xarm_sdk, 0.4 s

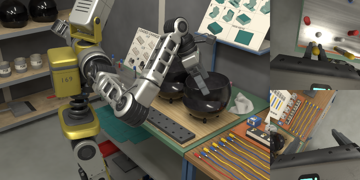R 338 -475 486, 43 -25 -87, -50 -86 0, 110. L 165 756 92, 30 10 -95, 30 -95 -1, 19. Base. Camera -184 -1278 954, 29 84 -47, 94 -33 -2
right.set_servo_cartesian([337.6, -474.7, 486.0, -180.0, -29.8, -30.2])
right.set_gripper_position(850)
left.set_servo_cartesian([165.4, 756.2, 91.5, -179.6, -18.4, 17.2])
left.set_gripper_position(145)
base.move(0.0, 0.0, 0.0)

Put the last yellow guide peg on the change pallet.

right.set_servo_cartesian([337.5, -474.9, 485.7, -179.9, -29.8, -30.2])
left.set_servo_cartesian([165.5, 756.9, 71.1, -179.5, -18.5, 17.2])
left.set_gripper_position(0)
